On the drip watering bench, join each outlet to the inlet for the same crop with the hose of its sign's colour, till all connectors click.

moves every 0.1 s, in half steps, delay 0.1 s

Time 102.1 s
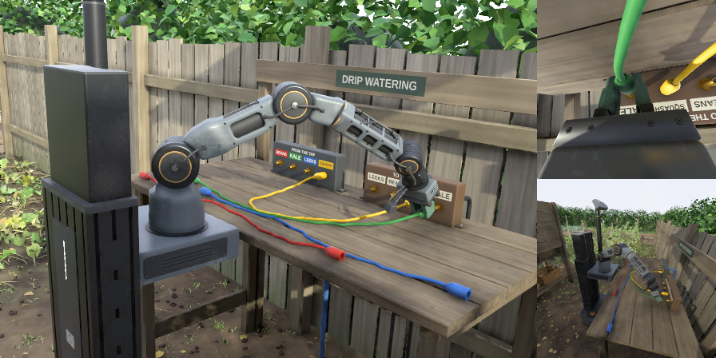C514 R615605595541583537433500574024e516534567

R525498521
R520498516
R517500514
R515500513
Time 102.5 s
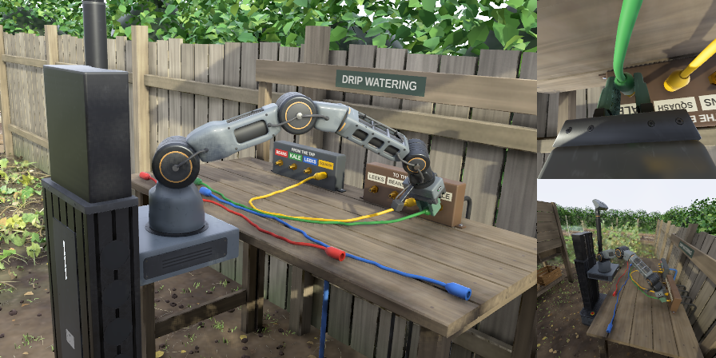C514 R620605599542583537433500574024e519540568

R514500512
hold
hold
R504500505
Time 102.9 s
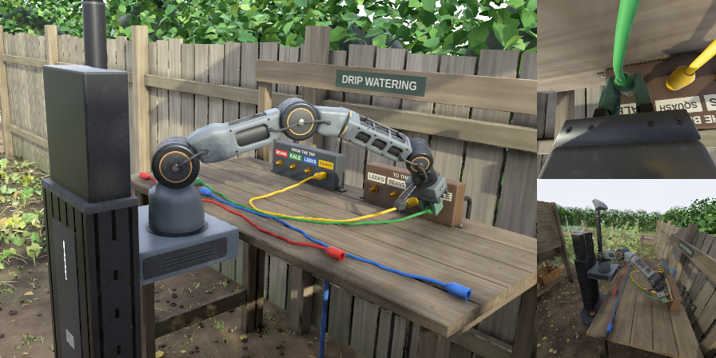C514 R621605600541583537433500574024e520542569

hold
R506500506
R514500512
R523500520
R528500523
R528500523
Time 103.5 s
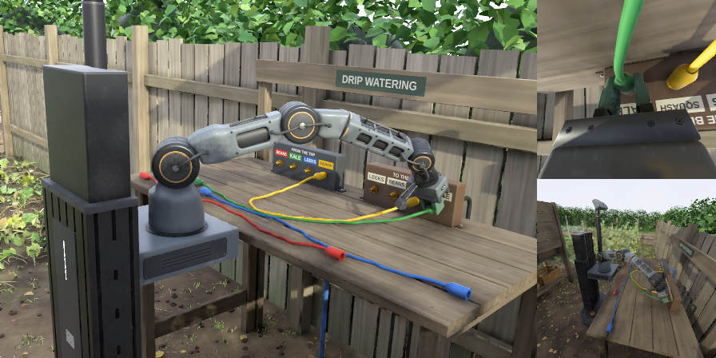C514 R622605601540584537433500574024e521548570

R528500523503500495500
hold
R515500511
R506500506
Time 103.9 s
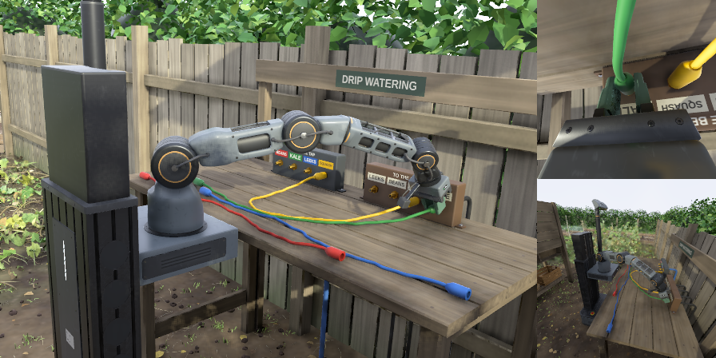C514 R623605602539584537432499574024e522550570

R500500500
R498500496
R497500498
hold
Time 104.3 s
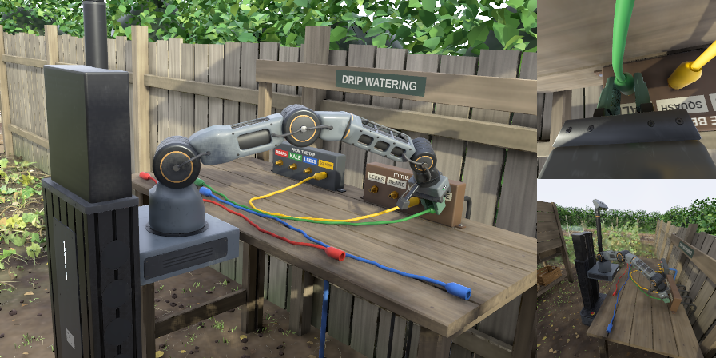C514 R623605602541583537433500574024e521546570

R497500498
hold
R497500498500500500511
hold
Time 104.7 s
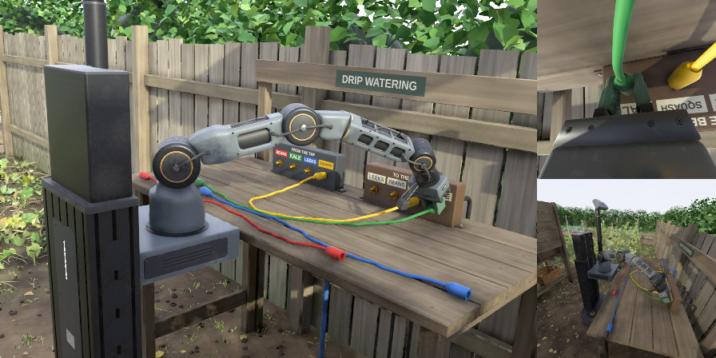C514 R623605602541583537433500574024e521546570

hold
hold
hold
R499500502
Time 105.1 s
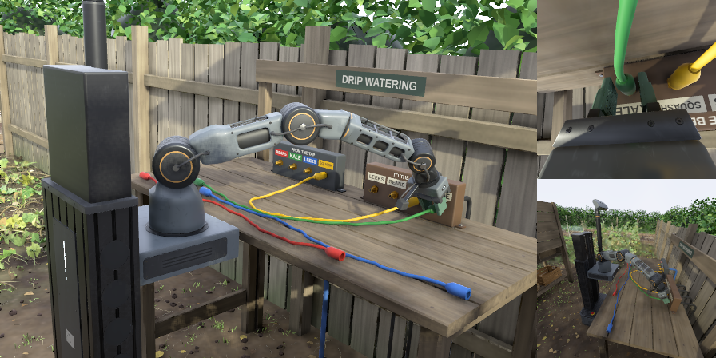C514 R623605601541583537433500574035e521545569

R497496501500500500506
R490476497
R476454493500498500500
R445446503500490500500
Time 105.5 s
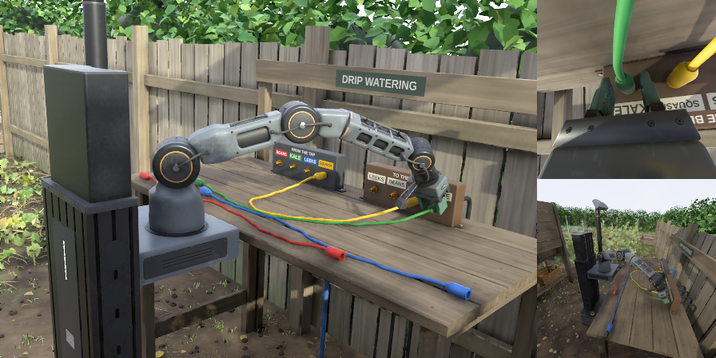C514 R621602601541583537433500574041e519540569

R416452518499482502500
R397472535498478503500
R391492545498474503500
R389504551498472503500
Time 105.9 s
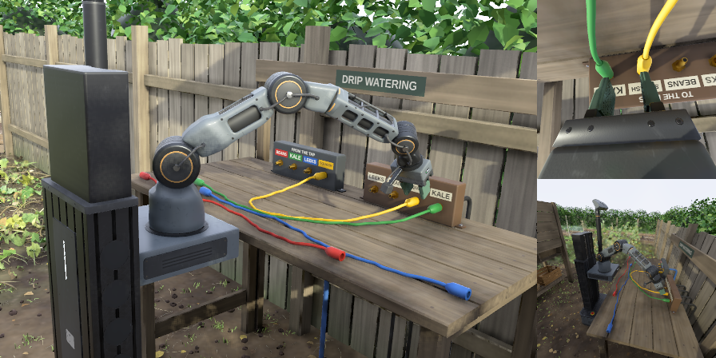C514 R603594606536584542424500565041e507521570

R390504554496472502500
R391502552496472502500
R389502551498472503500
R389504551498472503500
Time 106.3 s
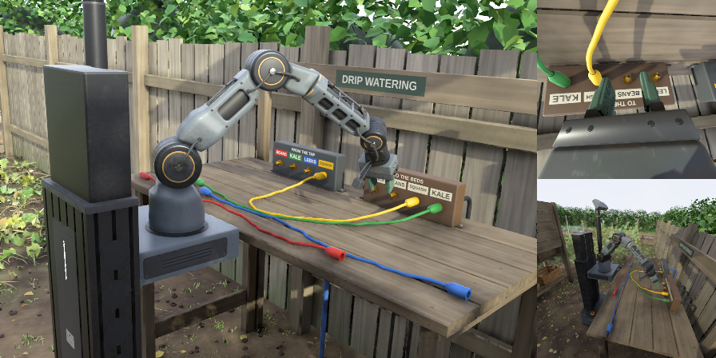C514 R581595616526585546413500549041e496510573

R388504553496472502500
R390504554496472502500
R391504552496472502500
R389504551497472501500
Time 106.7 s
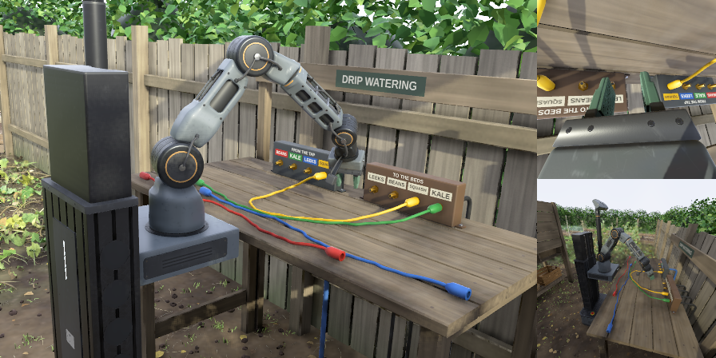C514 R558596627516586548405500531041e485504575

R389502551499472502500
R390502550496472502500
R392504551496472502500
R391504552497472501500
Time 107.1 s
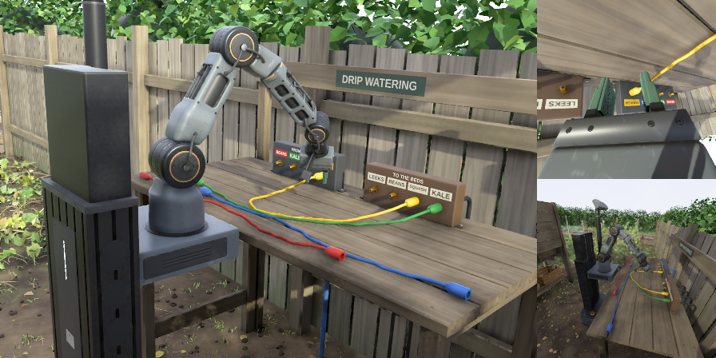C514 R535596637506587548401500512041e476500578

R392502551497474501500
R392502551497474501500
R392502551497472501500
R390502550497472501500
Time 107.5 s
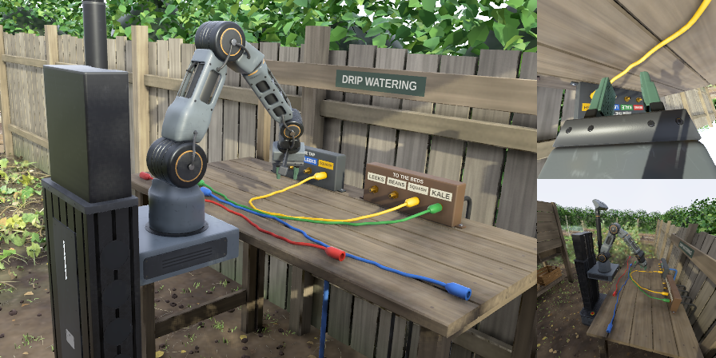C514 R512597648497588547400501493041e468498580

R390502550497472501500
R390504550497474501500
R392504551497474501500
R392502551497472501500
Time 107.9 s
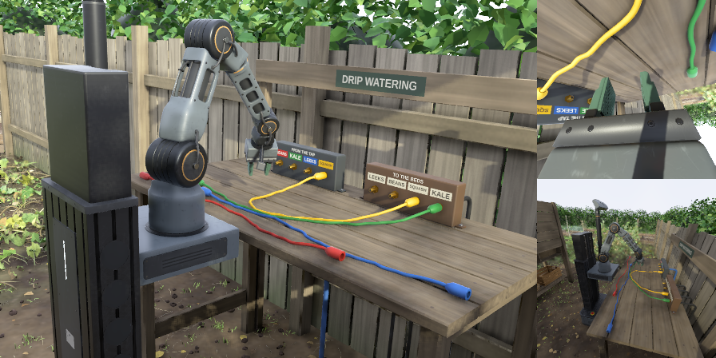C514 R489598658489590543403500474041e461497583

R392502551497472501500
R392506551497472501500
R392512551498472499500
R395518550500474500500
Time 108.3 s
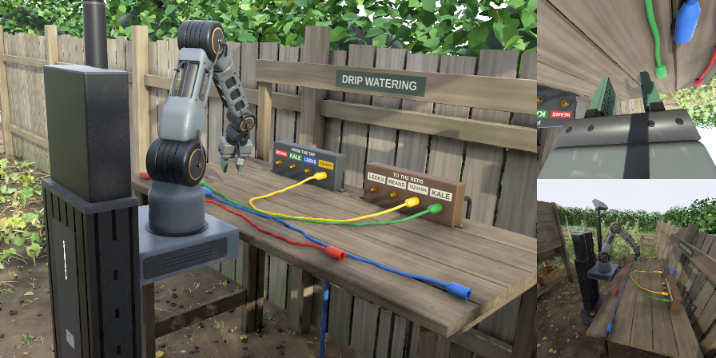C514 R466599668481591538411500455041e456499590

R399522548500474500500
R417522540500478500500
R439518529500484500500
R467510518501492503500
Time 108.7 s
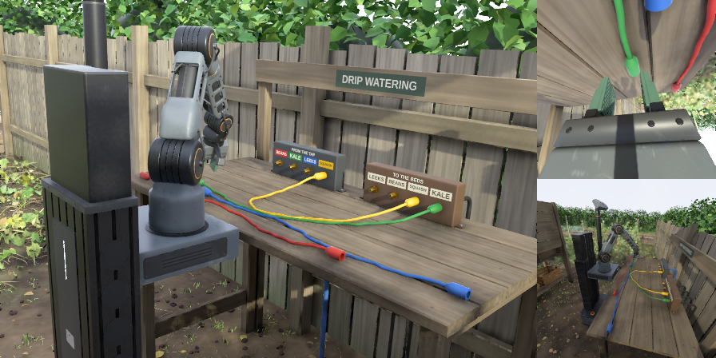C514 R447603677476591534420500441041e452502598

hold
hold
hold
hold
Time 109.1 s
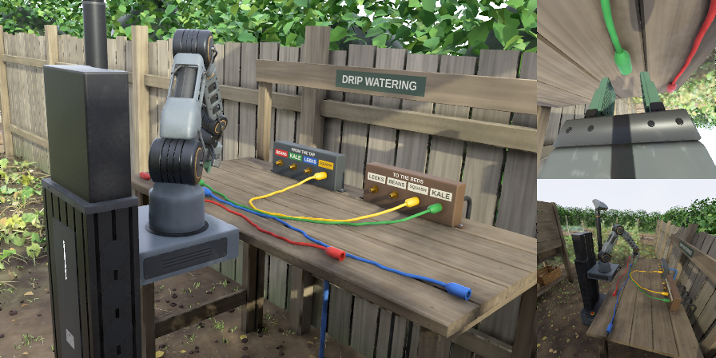C514 R444604678474591533421500439041e451503599

R499516502500498500500
R499532506
R498542508500498500500
R498542508
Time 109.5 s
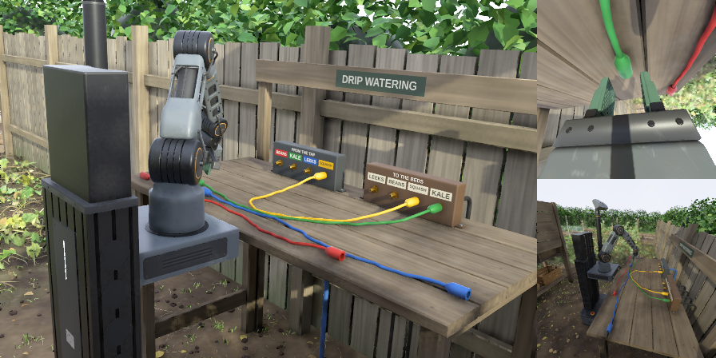C514 R444608679473591533422500438041e452506603

R497536505
R498530503500500500460
R497518501
R498508499
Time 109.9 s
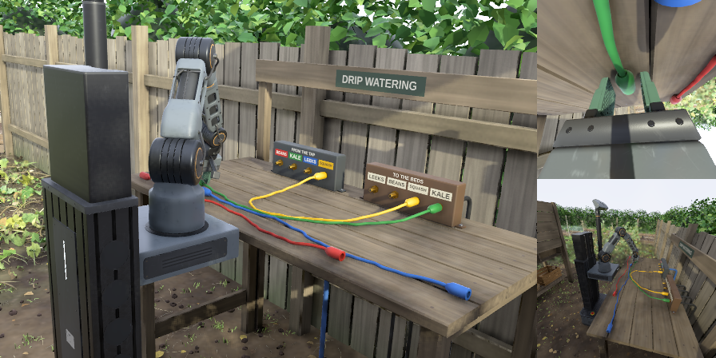C514 R443615680473591533422500438041e452509607

hold
hold
hold
hold
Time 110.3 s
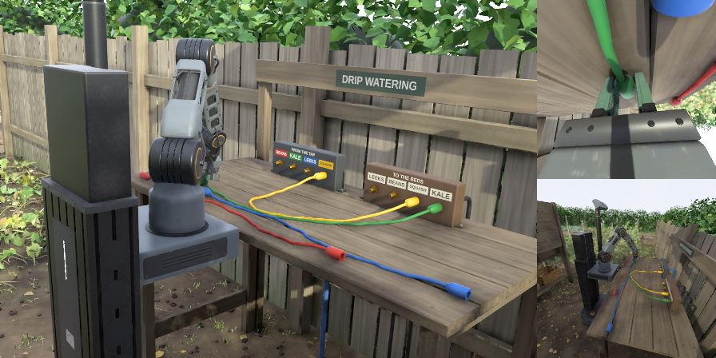C514 R443616680473591533422500438024e452509607

hold
hold
R502476501
R506450506500502500500
R520432514500514500500
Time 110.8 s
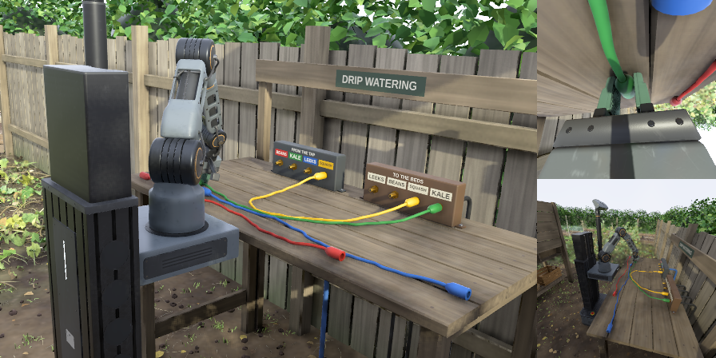C514 R443613680473591533422500438024e452507604

R533432524500526500500
R544454532500532500500
R551478536500536500500
R552494537500538500500
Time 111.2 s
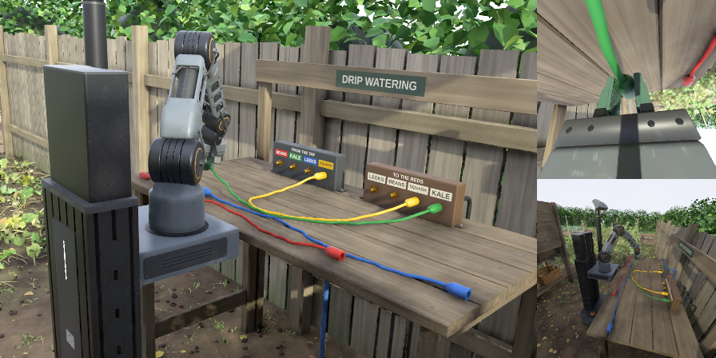C514 R451601685480591537412499453024e453505601

R553494536501540498500
R552494535501540498500
R552496535500538500500
R552496535500538500500
